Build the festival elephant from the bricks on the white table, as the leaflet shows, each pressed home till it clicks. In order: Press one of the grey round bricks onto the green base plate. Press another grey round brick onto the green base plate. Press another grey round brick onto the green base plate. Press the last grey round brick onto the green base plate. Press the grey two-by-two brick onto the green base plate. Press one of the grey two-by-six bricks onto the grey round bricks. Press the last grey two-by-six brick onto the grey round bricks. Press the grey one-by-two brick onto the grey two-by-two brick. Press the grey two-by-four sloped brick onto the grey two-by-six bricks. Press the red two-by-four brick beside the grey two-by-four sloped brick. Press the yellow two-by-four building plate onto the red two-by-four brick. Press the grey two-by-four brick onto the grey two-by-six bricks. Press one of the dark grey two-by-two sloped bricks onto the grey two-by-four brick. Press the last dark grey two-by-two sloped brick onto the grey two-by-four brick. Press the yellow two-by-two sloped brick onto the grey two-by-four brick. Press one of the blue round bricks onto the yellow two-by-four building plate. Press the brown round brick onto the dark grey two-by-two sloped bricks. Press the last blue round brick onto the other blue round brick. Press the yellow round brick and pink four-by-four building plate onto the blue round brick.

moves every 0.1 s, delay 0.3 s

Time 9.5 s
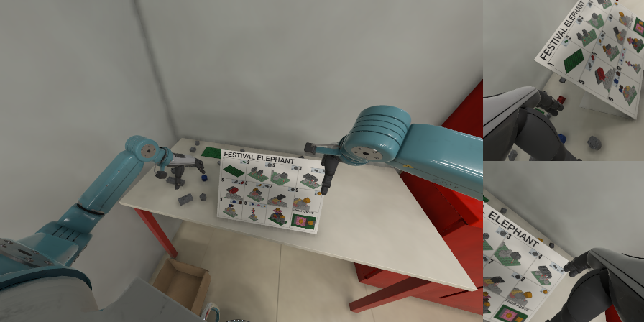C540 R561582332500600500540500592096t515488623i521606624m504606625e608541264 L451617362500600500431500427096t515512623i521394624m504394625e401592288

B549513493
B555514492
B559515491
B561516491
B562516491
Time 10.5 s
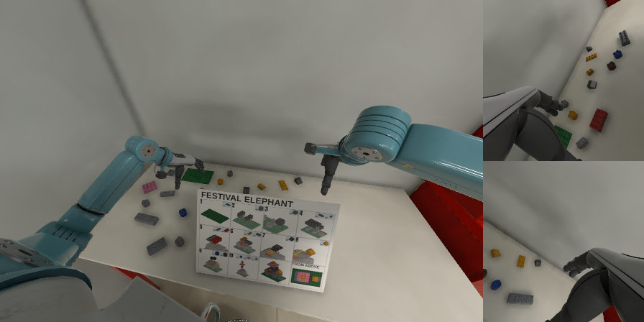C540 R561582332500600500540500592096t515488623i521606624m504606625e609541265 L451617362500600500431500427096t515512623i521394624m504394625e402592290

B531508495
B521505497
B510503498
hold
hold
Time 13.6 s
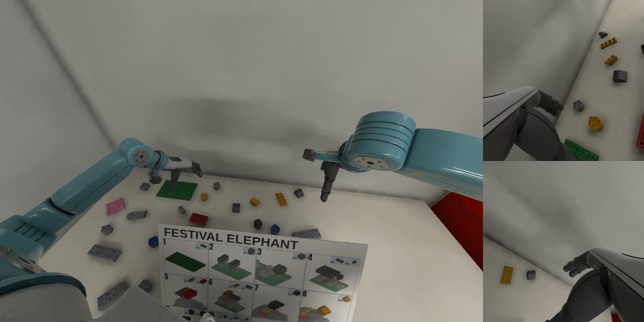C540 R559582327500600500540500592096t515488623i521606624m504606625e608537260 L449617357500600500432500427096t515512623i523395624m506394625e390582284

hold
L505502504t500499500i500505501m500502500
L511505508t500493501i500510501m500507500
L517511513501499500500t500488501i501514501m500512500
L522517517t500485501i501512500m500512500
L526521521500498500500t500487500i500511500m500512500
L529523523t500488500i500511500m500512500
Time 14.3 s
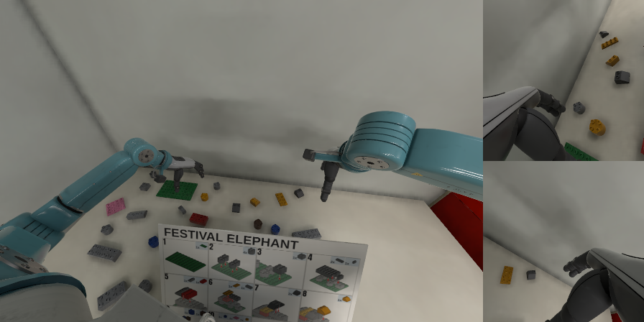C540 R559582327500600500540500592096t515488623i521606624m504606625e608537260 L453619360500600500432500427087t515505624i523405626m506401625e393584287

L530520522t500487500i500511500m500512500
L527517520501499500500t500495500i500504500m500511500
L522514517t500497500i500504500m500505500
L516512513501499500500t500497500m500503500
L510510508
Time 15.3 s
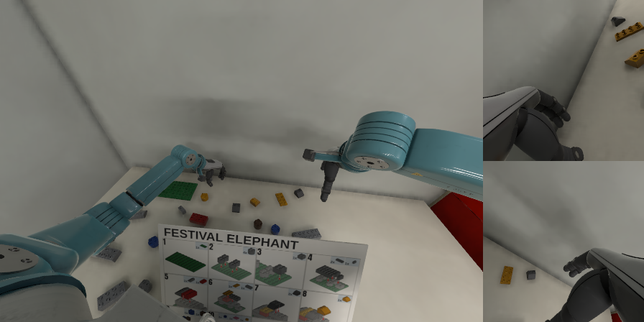C540 R559582327500600500540500592096t515488623i521606624m504606625e608537260 L473635376500600500434500425043t515482624i524425625m506425625e416593300

L497498502501503500500
L495496504501508501500
L492498507502513502500
L490500508503517503500
L487500510504522503500
L486499512505524503500
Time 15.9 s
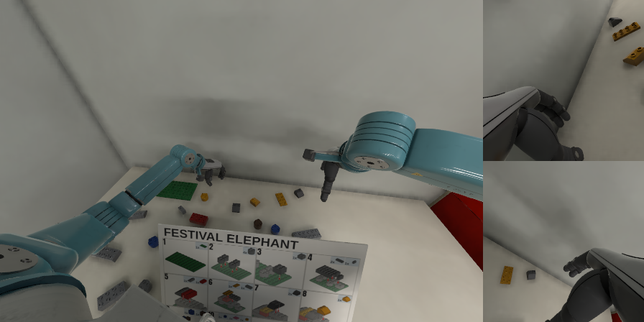C540 R559582327500600500540500592096t515488623i521606624m504606625e608537260 L472634377499600502428500430044t515483624i524423625m507424625e415591301

L487498512505523502500
L488497511504521502500
L490497509503517502500
L493499507503514501500
L495502505502510500500
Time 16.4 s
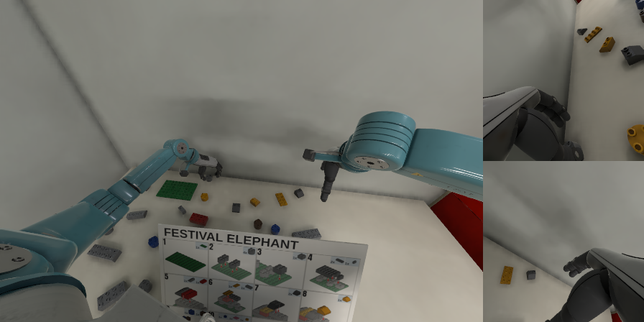C540 R559582327500600500540500592096t515488623i521606624m504606625e608537260 L465634383496599511407501464044t515483624i524423625m507424625e416585307

L497504503501506500500
hold
L499501501
hold
L500500500
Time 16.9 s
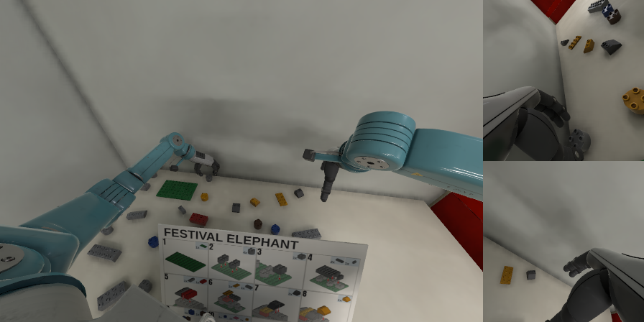C540 R559582327500600500540500592096t515488623i521606624m504606625e608537260 L462634386498599515401501483044t515483624i524423625m507424625e419583310

L500500500501501500500
L500502501502505501500
L500504502502509501500
L501504502502510501500
L501504502502508500500
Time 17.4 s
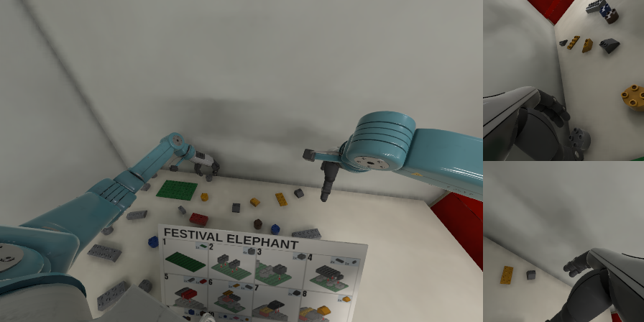C540 R559582327500600500540500592096t515488623i521606624m504606625e609537260 L461635387498599517401500488044t515483624i524423625m507424625e420583311

L501508501
L500513500
L500513500500500501500
L500510500
L500505500
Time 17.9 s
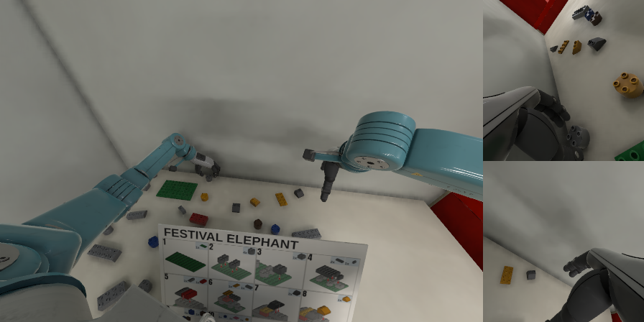C540 R559582327500600500540500592096t515488623i521606624m504606625e608537260 L462638388500598519400500497044t515483624i524423625m507424625e423582313

hold
hold
Lt500494500i500506500m500506500
Lt500489500i500511500m500511500
Lt500488500i500512500m500512500
Lt500496499i500502499m499502499
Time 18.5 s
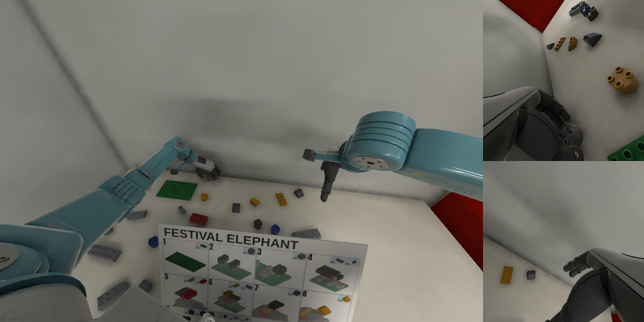C540 R559582327500600500540500592096t515488623i521606624m504606625e608537260 L462641388499598519400499497038t515480625i524427625m507427625e425583313

Lt501486496i499505498m499506497
Lt502474491i498511497m499511495
Lt503468487i498516495m499516493
Lt503470488
Lt503469488i498517494m500517493
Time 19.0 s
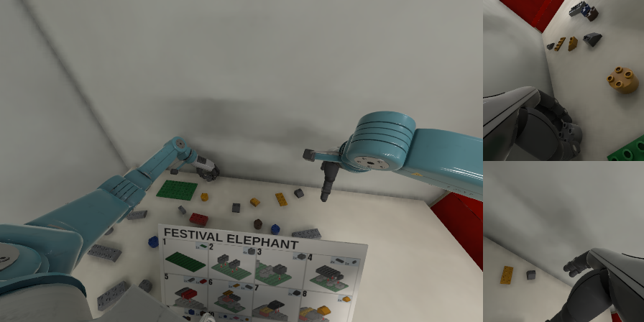C540 R559582327500600500540500592096t515488623i521606624m504606625e608537260 L462641388499598519400499497025t515472624i524433625m506433625e425583313

Lt503472490i497516495m500515494
Lt502479493i498512497m500512496
Lt502479493i498511497m500511496
Lt502480493
L499497500500501500500t501481494i498510497m500510496
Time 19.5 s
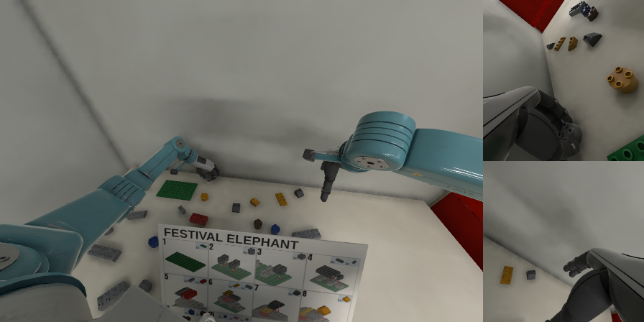C540 R559582327500600500540500592096t515488623i521606624m504606625e608537260 L462641388499598519400499497024t515472624i524433625m506434625e425583313

L497490498500502499500
L490487494500506499500t501480494i498511497m499511496
L481489488500512500500t502479494
L473493483500518500500
L466496478500522499500t502476492i498512497m500512496
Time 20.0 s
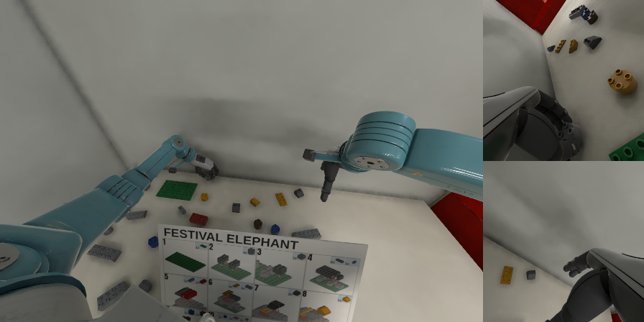C540 R559582327500600500540500592096t515488623i521606624m504606625e608537260 L460638386500598519400500502024t515473624i524433625m506433625e422582312

L465498478500521499500t503473490i498514496m500513495
L470499481500518500500t503470489i498515495m500515494
L479501486499514501500t503470488
R500500500 L487505491499510501500t503471489
L493505495500505500500
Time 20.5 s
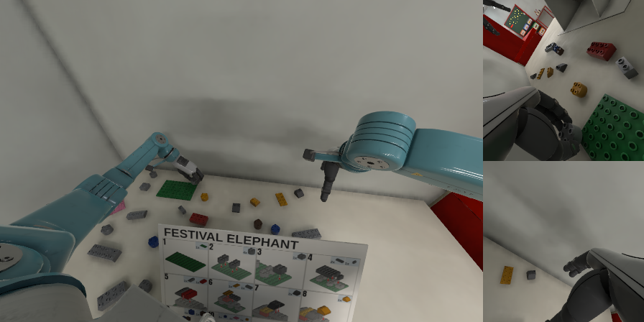C540 R559582327500600500540500592096t515488623i521606624m504606625e609537260 L444635376508598519407500536024t515472624i524434625m506434625e414579310

Lt503472490m499514495
Lt503473490i498513496
Lt503474491m499513495
Lt502475491
L500501500i498512496m500512495
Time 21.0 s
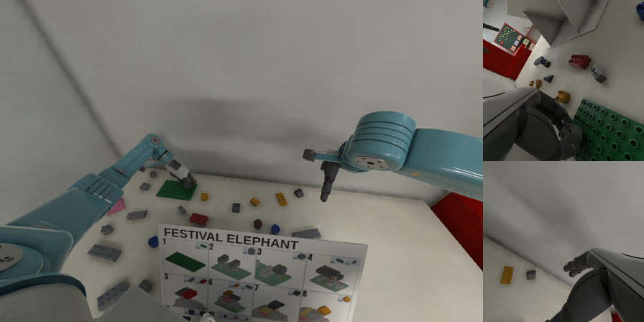C540 R559582327500600500540500592096t515488623i521606624m504606625e608537260 L440637373509598518411500545024t515472624i524434625m506434625e413579310

L500502500499500501500t502476492
L500502500
L500502500
L499502500
L499503500
L500503500
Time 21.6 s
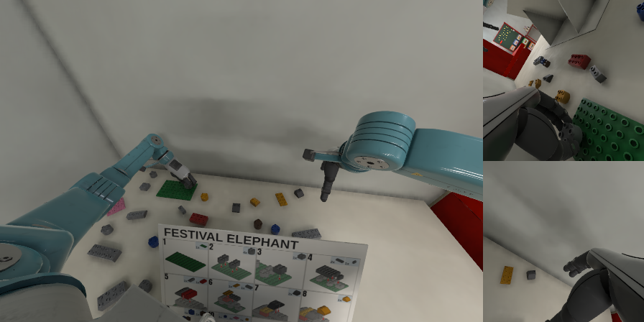C540 R559582327500600500540500592096t515488623i521606624m504606625e608537260 L440638373508598517411500545024t515473624i524434625m507434625e414579311

L501503500
L500504500
L500505500
L500508500
L500510500t503474491
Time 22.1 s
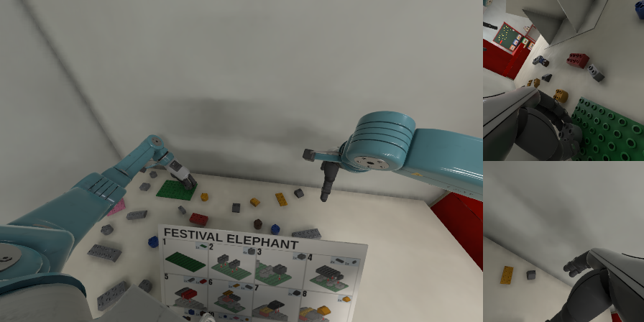C540 R559582327500600500540500592096t515488623i521606624m504606625e608537260 L440639373508598517411500545024t515473624i524434625m507434625e414579311

L500510500
Lt503473490i498513496m499513495
hold
Lt503472490i498514496m499514495
Lt503471489
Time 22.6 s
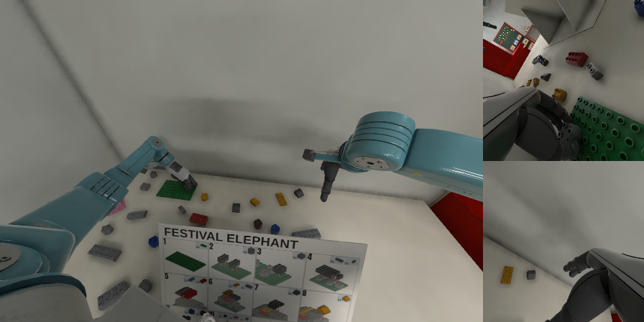C540 R559582327500600500540500592096t515488623i521606624m504606625e608537261 L440640374509598517411500545024t515472624i524434625m507434625e415579312

L500506500t501485496i499507498m500507498
L500504500t501500500i500501500m501500500
L500502500t500501500i500499500m500499500
L500501500t500501500i500498500m500498500
L500500500t500501500i500498500m500498500
Lt500502500i500497500m500498500
Lt500507500i500493500m500494500
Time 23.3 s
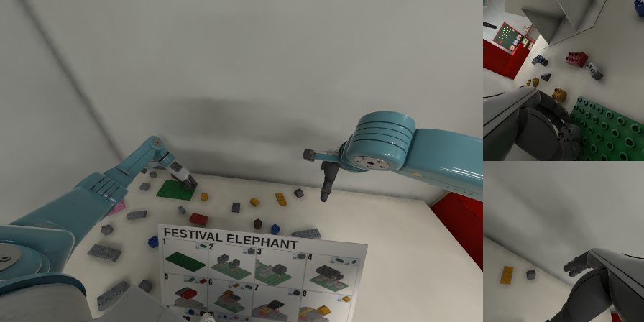C540 R559582326500600500540500592096t515488623i521606624m504606625e608537260 L440640373508598517411500545028t515475624i524432625m506432625e415579311

Li500495500
Lt500504500
L500497500
L500494500
L500490500
L500486500
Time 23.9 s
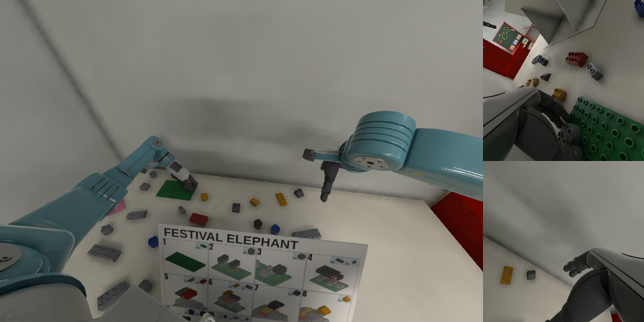C540 R559582327500600500540500592096t515488623i521606624m504606625e608537260 L440640373508598517411500545040t515481624i524426625m506426625e415579311

L499486495t500501500i500498500m500498500
L498490485499500500500
L497494473
L496497462498500501500
L495498453497500501500e461498464
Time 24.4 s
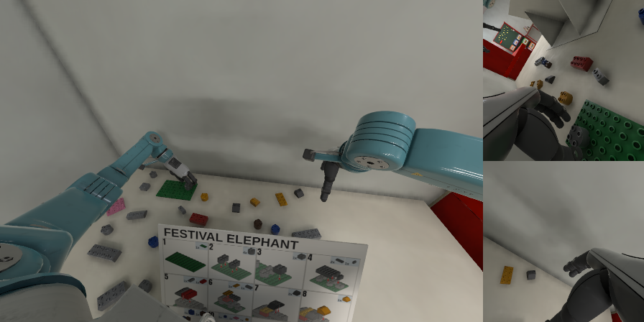C540 R559582327500600500540500592096t515488623i521606624m504606625e608537260 L440634372508598517411500545042t515482624i524425625m506425625e409579308

L495498447497500501500
L495499444496500501500
L495500444496500501500
L495499444496500500500
L496499443496501500500e479493459
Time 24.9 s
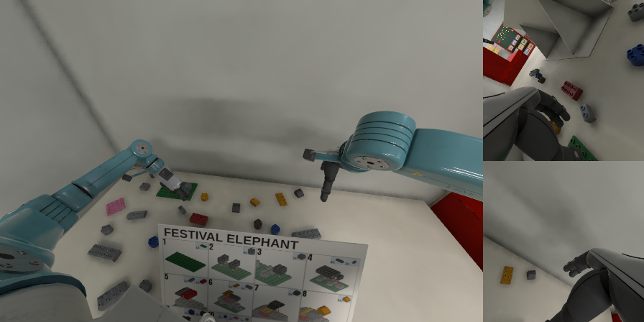C540 R559582327500600500540500592096t515488623i521606624m504606625e609537260 L437632345505599512410499544044t515482624i524424625m506424625e389577289

L495499444496501501500e487505454
L494500444497500502500
L494500445497500502500
L495500445496500502500
L496501449496501501500
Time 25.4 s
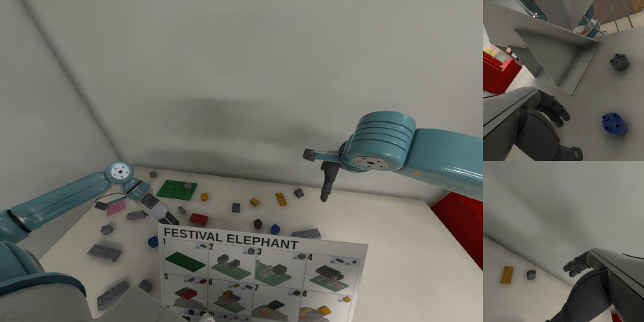C540 R559582326500600500540500592096t515488623i521606624m504606625e608537260 L435631317504600507411500545044t515482624i524424625m506424625e378573265

L497501454497501501500
L497502461497500501500
L498503468497500501500
L499504477e507504476
L499504485e509508482
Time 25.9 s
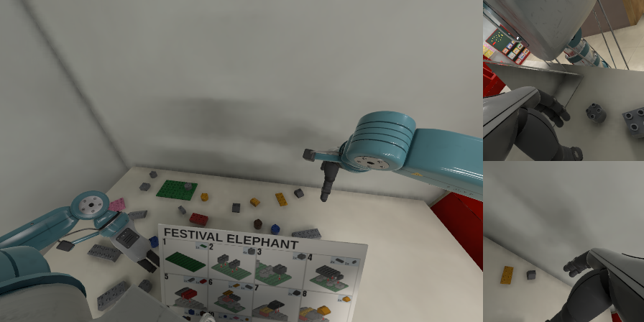C540 R559582327500600500540500592096t515488623i521606624m504606625e608537260 L432632288501600502411500545044t515482624i524424625m506424625e378572241

L500503491e507507488
L500502496499500501500
hold
hold
hold
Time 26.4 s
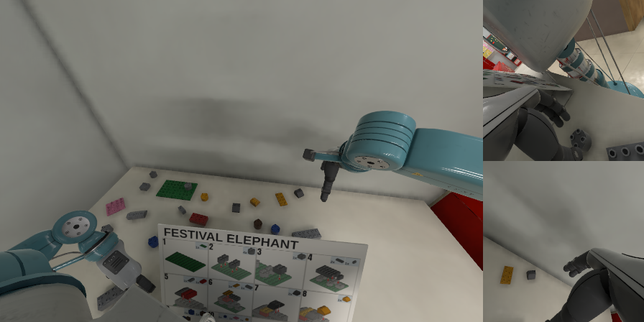C540 R559581326500600500540500592096t515488623i521606624m504606625e608537260 L432633280500600500411500546044t515482624i524424625m506424625e381574233

L500506501500498500500
L500512502500496499500
L500514502500497499500
L499513501
L500510500
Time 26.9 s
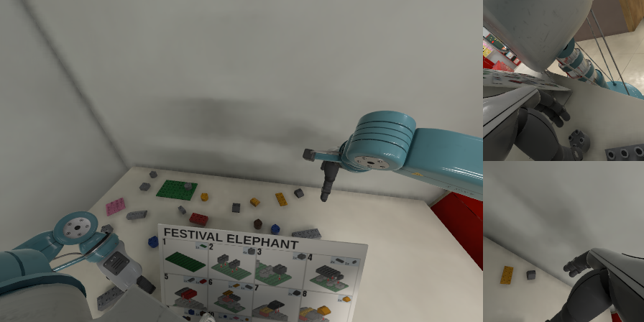C540 R559581326500600500540500592096t515488623i521606624m504606625e608537260 L432635280500600500410500544044t515482624i524424625m506424625e382575232

L500508500
hold
hold
L500500500
Lt501495500i500505500m500505500
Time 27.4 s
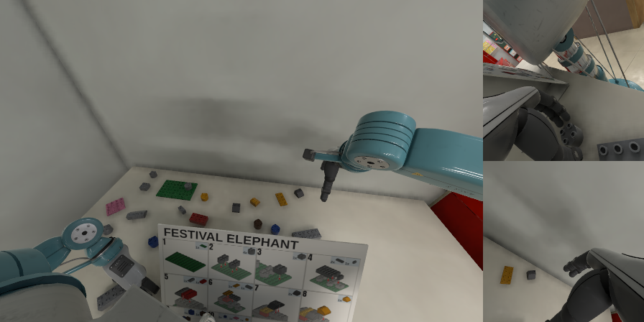C540 R559581326500600500540500592096t515488623i521606624m504606625e608537260 L432641281500600500409501542044t515482624i524424625m506424625e382577233

Lt501489500i500510500m500511500
Lt500489500i500511500m500512500
Lt500498500i499500500m500501500
Lt501488497i499504499m500504498
Lt502475491i498510497m500510495
Lt503469488i498516496m499515494
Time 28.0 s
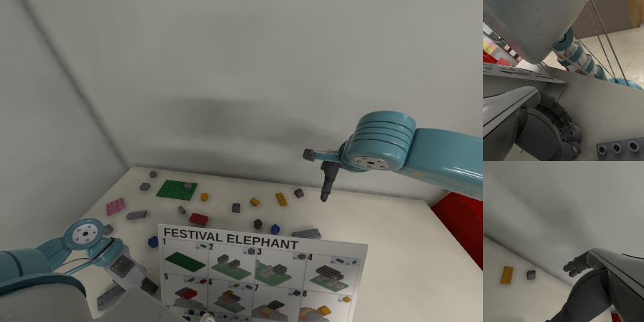C540 R559581326500600500540500592096t515488623i521606624m504606625e608537260 L432641281500600500409501542027t515475624i524433625m506433626e382577233

Li498516495m499515494
Lt503471488i498518494m499517493
hold
Lt503470488i498517495
hold
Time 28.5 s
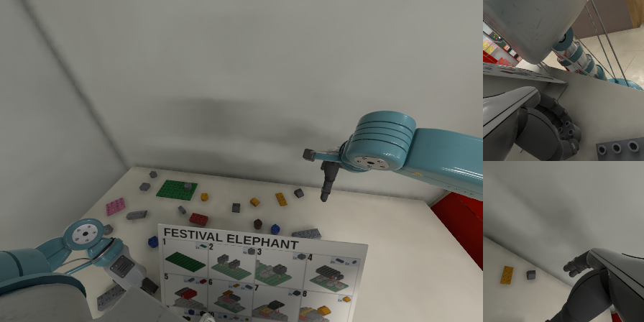C540 R559581326500600500540500592096t515488623i521606624m504606625e608537260 L432641281500600500409501542023t516471623i523432625m505433625e382577233

hold
L500494505500499500500t503471489i498516495m500515494
L501487513500498500500
L502486526500497501500t502472489i498515495
L503488539500497501500
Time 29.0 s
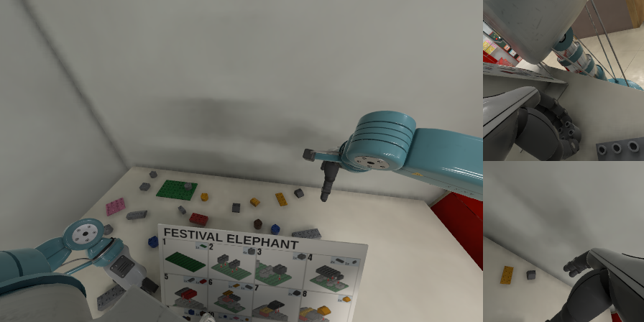C540 R559581326500600500540500592096t515488623i521606624m504606625e608537260 L432641281500600500409501542023t516471624i524433625m505433625e382577233

L504490551500495500500t502473490m501514495
L505491557500494500500
L505493560501494500500
L505495561501494500500
L505496561501494499500
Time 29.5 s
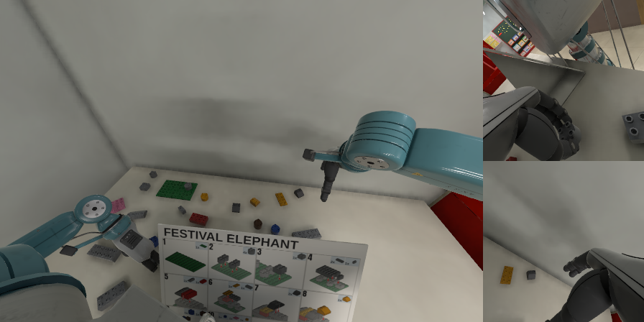C540 R559581326500600500540500592096t515488623i521606624m504606625e608537260 L434634300500600500407500535023t515471624i524433625m506433625e380579254

L504497560501494499500t502474491i498514496
L504498560500494500500
L505498560501495500500
L505498555501495500500
L505499549501495500500t503474491i498513496m499513495
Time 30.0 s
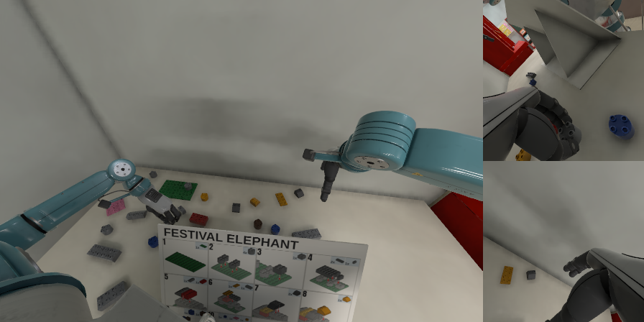C540 R559581326500600500540500592096t515488623i521606624m504606625e608537260 L436632333500600500403500525024t515472624i524433625m507433625e387579282

L504501540501496500500
L504502532501497500500
L503504522
L502505514
hold
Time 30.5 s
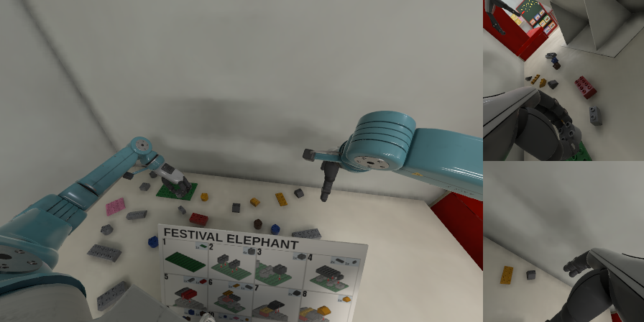C540 R559581326500600500540500592096t515488623i521606624m504606625e608537260 L438631361500600500401500516024t515472624i524433625m506433625e402581300

L501501502
hold
hold
L500502499500498501500
L500505499500496501500
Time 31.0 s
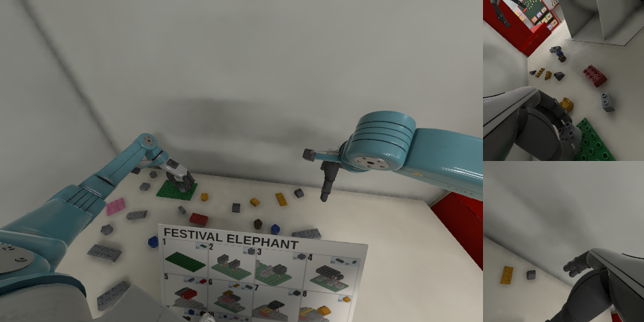C540 R559581326500600500540500592096t515488623i521606624m504606625e608537260 L438632365500600500401500515024t515472624i524433625m506433625e405581303

L500508500500497500500
L500510500
L500510500
L500508500
L500505501
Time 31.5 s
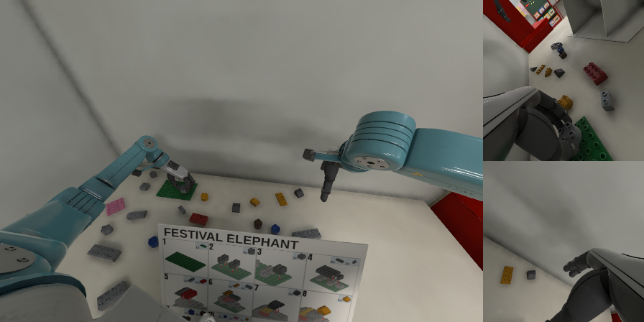C540 R559581326500600500540500592096t515488623i521606624m504606625e608537260 L438635365500600500401500512024t515472624i524433625m506433625e405582302

L501503502
L501502502
L500502501
L500502500
L500503500
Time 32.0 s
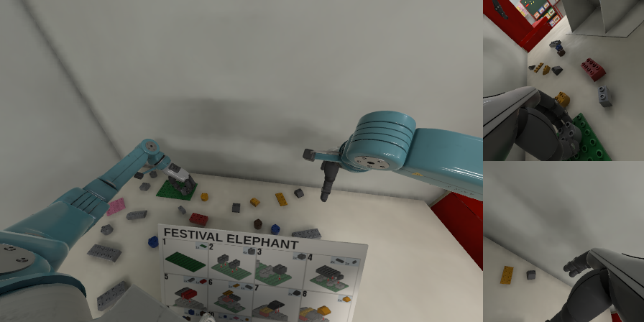C540 R559581326500600500540500592096t515488623i521606624m504606625e608537260 L439638365500600500401500512024t515472624i524433625m506433625e407583303

L500505500
L500507500
L500509500t504474490
L500511500
Lt504472490i498514496
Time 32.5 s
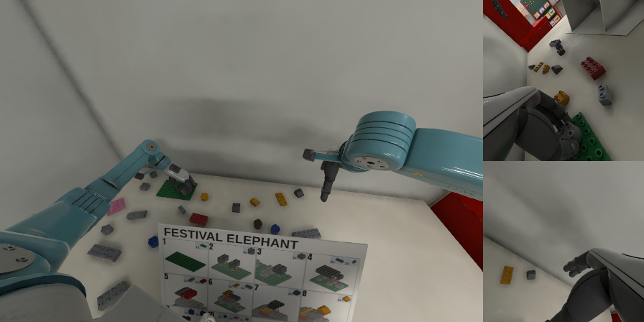C540 R559581327500600500540500592096t515488623i521606624m504606625e608537261 L439639366500600500401500512024t515472624i524434625m506433625e407583303

L500508499t504470489m500513495
Lt504469487i498515495m500514494
hold
Lt503476492i498511497m499511496
L500505499t501492498i499504499m500504499
L500503499t500501500i500499500m500499500
L500502500t500501500i500498500m500498500
L499500500t500501500i500498500m500498500
Lt500501500i500498500m500498500
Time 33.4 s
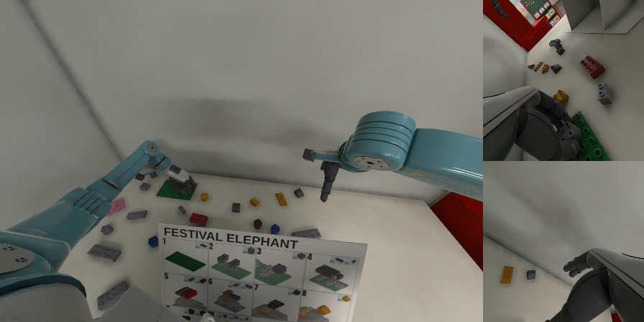C540 R559581326500600500540500592096t515488623i521606624m504606625e608537260 L439640366500600500401500512026t515474624i524433625m507433624e407583303

Lt500506500i500494500m500494500
Lt500506500i500494500m500494500
Lm500496501
L500499500i500499501
L500496500
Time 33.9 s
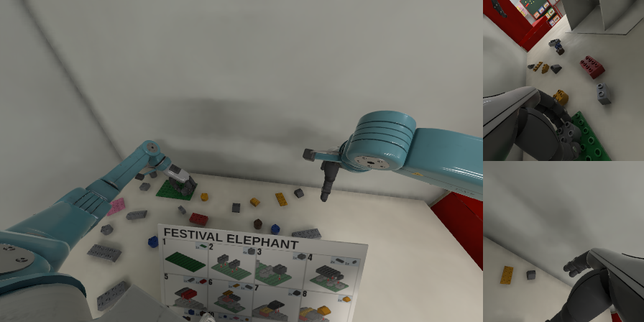C540 R559581326500600500540500592096t515488623i521606624m504606625e608537260 L439640366500600500401500512035t515478624i524428625m506428624e407583303

L500492500
L500487500
L499485499t500502501i500498500m500498500
L493486495500497499500
L485488489499493499500
